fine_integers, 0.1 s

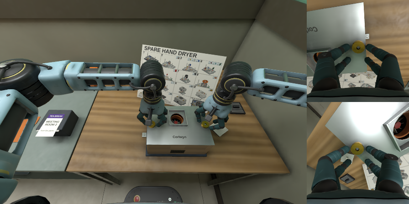R 385 -219 961, 0 0 -100, 65 76 -1, 36, tips 19 -26 131, 19 26 131, -19 25 131, -19 -25 131. L 388 5 960, -1 0 -100, 14 99 0, 35, tips 19 25 131, 19 -26 131, -19 -26 131, -19 25 131. Base. Camera 130 0 1391, 63 1 -78, 1 -100 0
38545,-21920,96064,-10948,-29444,85,3561,1909,-2608,13051,1857,2573,13112,-1857,2536,13121,-1857,-2475,13070,38831,508,95963,-2125,-31254,-7,3489,1857,2533,13080,1857,-2576,13107,-1857,-2551,13095,-1857,2511,13088,0,0,0

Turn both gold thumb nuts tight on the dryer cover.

38527,-21918,96093,-10840,-29483,63,3548,1908,-2600,13054,1857,2645,13036,-1857,2488,13074,-1857,-2508,13076,38825,527,95964,-2062,-31235,-11,3508,1857,2550,13153,1857,-2501,13110,-1857,-2516,13102,-1857,2476,13096,1,3,-1
